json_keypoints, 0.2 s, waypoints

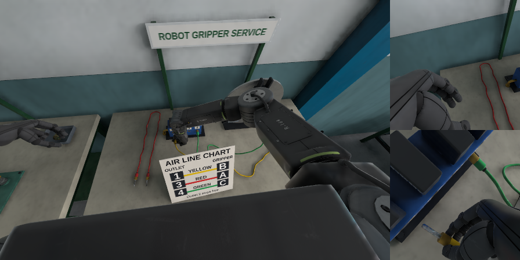R 462 61 66, 0 65 -76, -2 -76 -65, 9, tips 12 27 104, 19 49 106, 6 50 105, -8 36 47, -18 35 43. L 360 391 343, -7 -48 -88, -96 -22 19, 27, tips 12 -20 104, 20 -59 105, 5 -59 105, -8 -33 55, -18 -33 50. Base. Camera 122 -5 701, 53 -6 -85, -12 -99 0
{"right": {"points": [462.1, -16.4, 157.8, 462.4, 72.4, 75.9, 461.9, 50.1, 56.9], "thumb": [12.3, 27.1, 104.2], "index": [19.5, 48.5, 105.5], "middle": [5.7, 49.7, 104.8], "ring": [-8.2, 35.5, 47.0], "little": [-18.5, 35.2, 42.9]}, "left": {"points": [367.8, 447.7, 448.6, 337.4, 385.4, 347.9, 382.4, 395.6, 338.9], "thumb": [12.4, -19.6, 104.0], "index": [19.6, -59.2, 105.2], "middle": [5.2, -59.1, 104.9], "ring": [-8.4, -33.3, 55.4], "little": [-18.1, -33.3, 50.0]}, "base": [0.0, 0.0, 0.000]}

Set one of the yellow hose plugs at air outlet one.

{"right": {"points": [460.0, -7.2, 147.3, 461.3, 80.3, 64.6, 461.8, 65.4, 51.2], "thumb": [15.7, 47.1, 96.3], "index": [17.7, 37.8, 101.5], "middle": [4.8, 39.9, 100.1], "ring": [-8.3, 34.7, 47.5], "little": [-18.2, 35.3, 43.0]}, "left": {"points": [367.9, 447.1, 448.7, 337.3, 384.9, 348.0, 382.5, 395.1, 339.0], "thumb": [12.6, -19.2, 104.0], "index": [19.4, -60.0, 105.2], "middle": [5.0, -59.9, 104.9], "little": [-17.9, -33.3, 50.1]}, "base": [0.0, -0.1, 0.000]}
